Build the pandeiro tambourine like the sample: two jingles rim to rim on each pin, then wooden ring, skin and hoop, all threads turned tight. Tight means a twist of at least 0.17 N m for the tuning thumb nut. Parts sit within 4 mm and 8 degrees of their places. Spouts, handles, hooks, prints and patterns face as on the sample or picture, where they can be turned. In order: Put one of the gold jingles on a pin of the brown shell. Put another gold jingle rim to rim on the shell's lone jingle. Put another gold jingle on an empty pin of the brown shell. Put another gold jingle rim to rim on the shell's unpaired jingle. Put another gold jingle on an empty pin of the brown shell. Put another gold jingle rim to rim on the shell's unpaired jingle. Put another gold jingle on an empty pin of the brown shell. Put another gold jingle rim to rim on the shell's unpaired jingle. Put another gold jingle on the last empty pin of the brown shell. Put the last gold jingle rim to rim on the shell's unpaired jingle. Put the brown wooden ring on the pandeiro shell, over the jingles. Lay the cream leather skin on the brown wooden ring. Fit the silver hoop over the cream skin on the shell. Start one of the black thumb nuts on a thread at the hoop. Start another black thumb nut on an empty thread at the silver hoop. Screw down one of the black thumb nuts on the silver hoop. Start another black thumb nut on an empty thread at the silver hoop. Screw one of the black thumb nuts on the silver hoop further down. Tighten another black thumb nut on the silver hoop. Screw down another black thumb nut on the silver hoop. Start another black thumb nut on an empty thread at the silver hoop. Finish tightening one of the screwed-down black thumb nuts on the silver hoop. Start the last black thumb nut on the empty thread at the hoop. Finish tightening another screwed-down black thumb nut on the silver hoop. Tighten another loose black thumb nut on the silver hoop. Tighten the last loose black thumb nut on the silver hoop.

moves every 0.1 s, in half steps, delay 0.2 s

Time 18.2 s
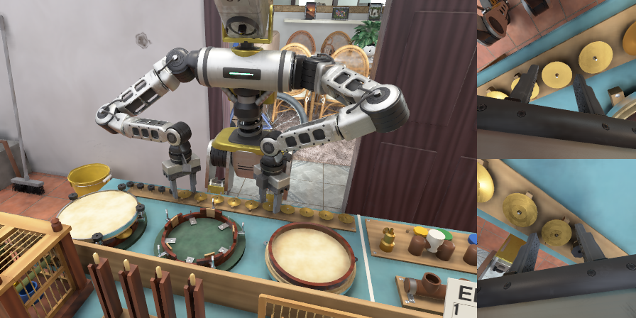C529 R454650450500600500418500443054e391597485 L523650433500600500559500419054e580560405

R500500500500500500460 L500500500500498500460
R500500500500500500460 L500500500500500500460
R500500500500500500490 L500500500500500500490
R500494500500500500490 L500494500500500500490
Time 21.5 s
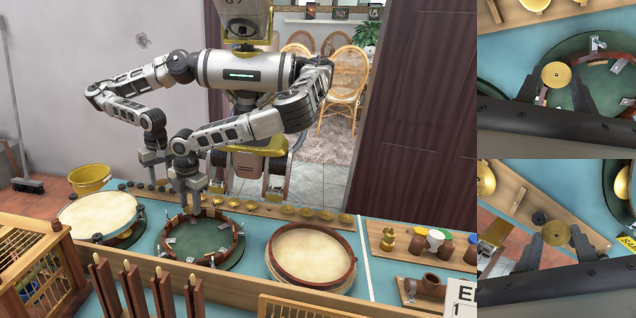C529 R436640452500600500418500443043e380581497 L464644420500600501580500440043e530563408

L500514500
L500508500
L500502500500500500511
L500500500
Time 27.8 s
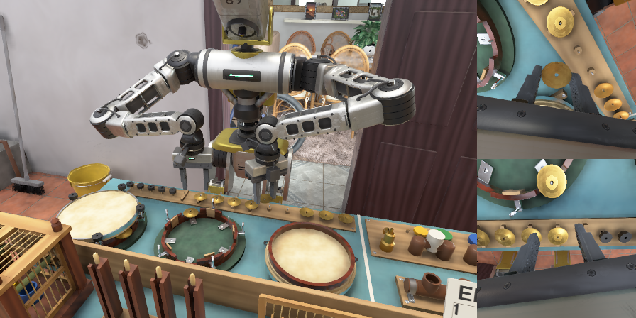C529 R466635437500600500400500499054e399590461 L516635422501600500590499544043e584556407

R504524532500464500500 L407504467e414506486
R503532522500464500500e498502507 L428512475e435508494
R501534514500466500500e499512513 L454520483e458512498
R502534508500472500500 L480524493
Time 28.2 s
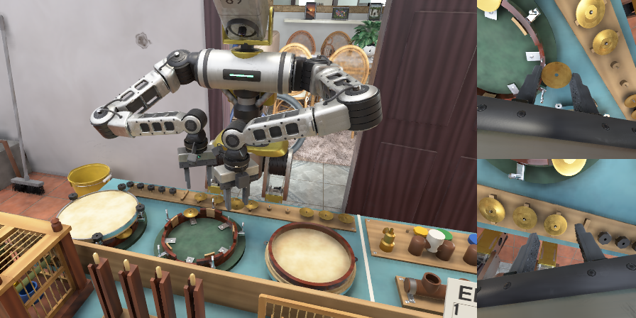C529 R468639445500600499404500473054e398591462 L496636415501600500590499544043e565558402

R501530504502482500500 L495520497
R500516500500490500500
L502504500
hold
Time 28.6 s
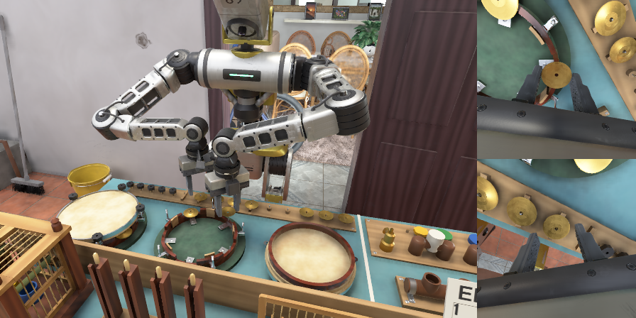C529 R468646446500600500410500456054e398593464 L492640413500600500590500544043e558561402

hold
L500506500
L500512500
L500516502
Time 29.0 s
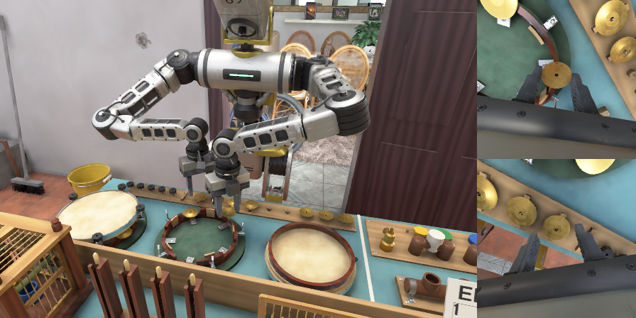C529 R468646446500600500411500455054e398593464 L492640413500600500590500544043e559561402

L500516500
L500516500
R500502500 L500516500
R500512500 L500514500
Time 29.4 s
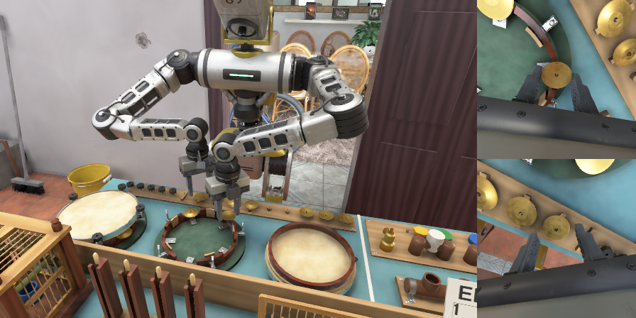C529 R468646446500600500411500455054e398593464 L492644413500600500590500544043e558563402

R502520500 L500512500
R502522500 L500508500
R500518500 L500504500500500500511
R500510500
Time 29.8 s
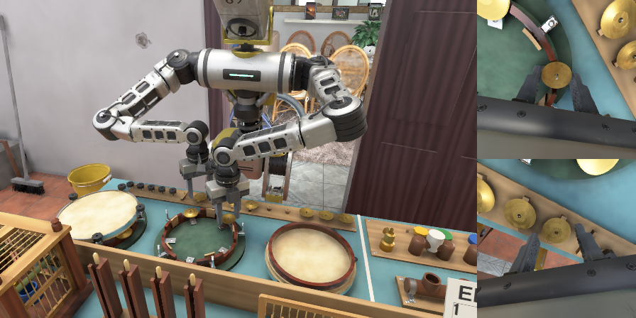C529 R468648446500600500411500455054e398594465 L492647414500600500590500544043e558565402

hold
R500500500
R500500500500500500460
R500500500500500500460
R500500500502500500460
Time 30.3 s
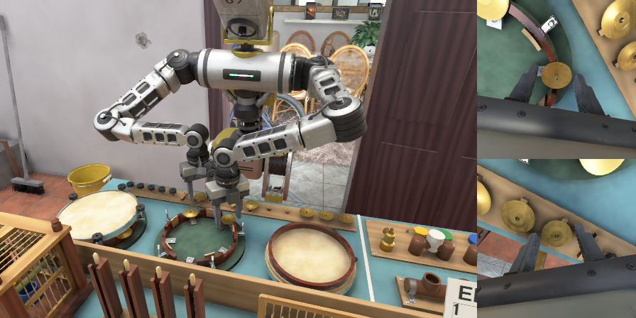C529 R468650446500600500411500455054e398595465 L492647414500600500590500544054e558565402

R500500500500500500490
R500500500500500500490 L500496500
R500500500500500500490 L500486500
R500498500 L504472499
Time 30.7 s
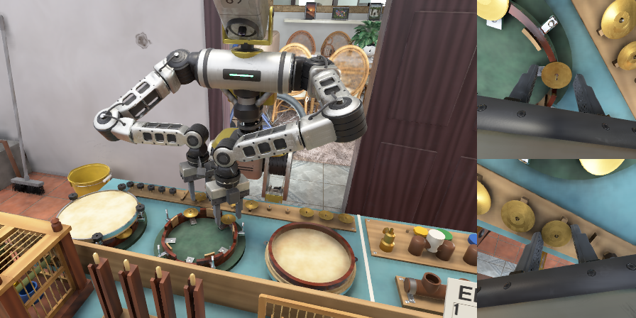C529 R468650446500600500411500455043e398595465 L492647414500600500590500544054e558565402

R500488500 L517454502
R500472500 L535442508
R505448495500504500500 L565456515
R511432485500508500500e502488483 L594480520e592476512
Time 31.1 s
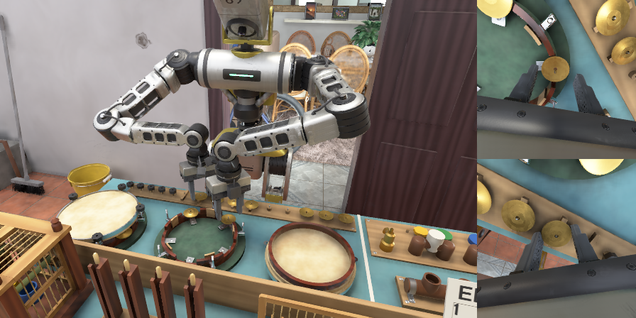C529 R468649446500600500411500455043e398594465 L493641414500600500590500544054e560562402

R531440457500510500500e533486451 L609496522e604484521
R549460432502512501500 L611500522e607490531
R561480415500514502500 L611502522e607494541
R566492411500514500500 L609500522500500500500e614494554
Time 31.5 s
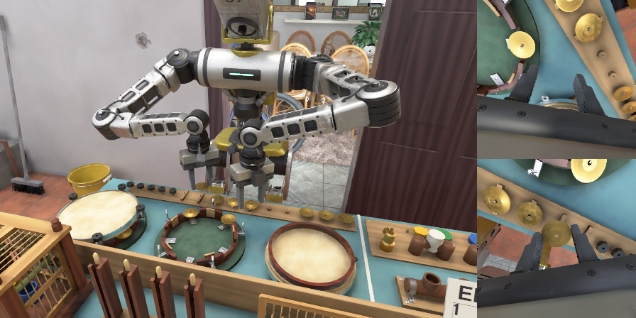C529 R471638442501600500409501460043e401591459 L511635417500600500590500544054e578556405

R566502411498512499500 L609500524e612500569
R563506414498512499500 L607504523e611504582
R548518435498510499500 L596524519
R531528457498508500500 L581542517e571528577
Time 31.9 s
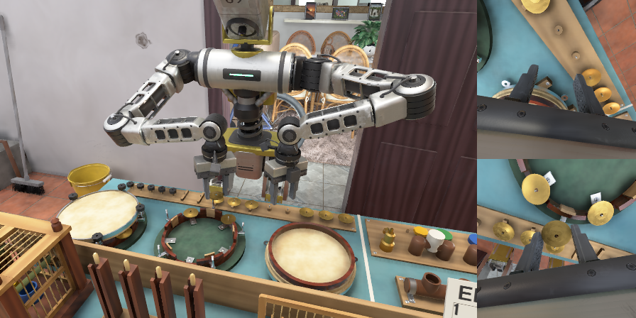C529 R484635424500600501405500469043e417590446 L534635422499600500590501544054e602555416

R513530478 L548548511e538532546
R504522493 L517540504e511520512
R500512500500500498500 L502522500
R498506500
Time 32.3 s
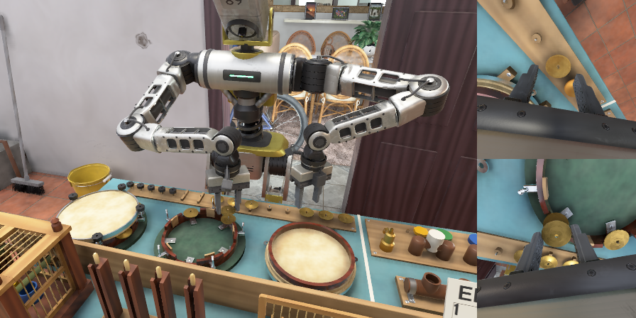C529 R492639414500600500403500474043e426591441 L551642426500600500590500544054e618560431

hold
L500500500
hold
R500506500
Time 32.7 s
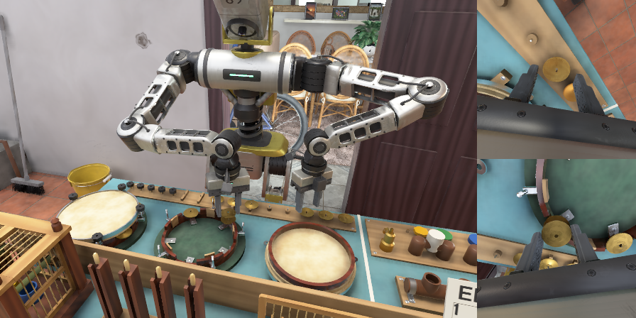C529 R492641413500600500403500474043e425592442 L551645426500600500590500544054e617561431

R500512500 L500502500
R500518500 L500510500
R500518500 L500520502
R500516500 L500522502
R500514500 L500518500
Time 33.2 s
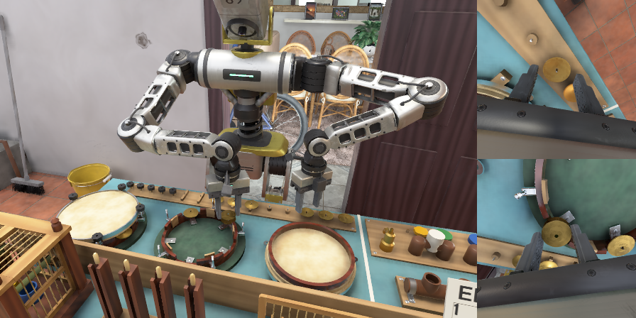C529 R492643413500600500403500474043e426592442 L551646426500600500590500544054e617562430

L500510500
R500504500
hold
R500500500500500500511 L500500500500500500460
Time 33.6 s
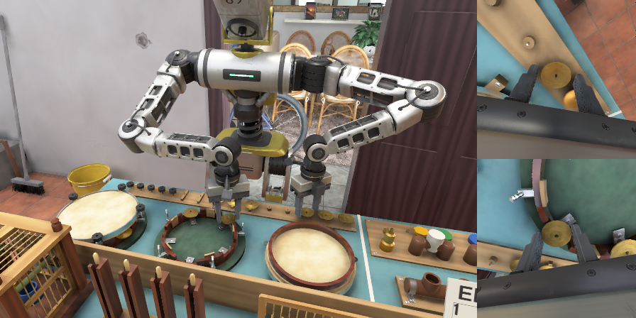C529 R492646413500600500403500474043e426594443 L551650426500600500590500544054e616563429

L500500500500500500460
L500500500500500500460
L500500500500500500490
R500498500 L500498500500500500490
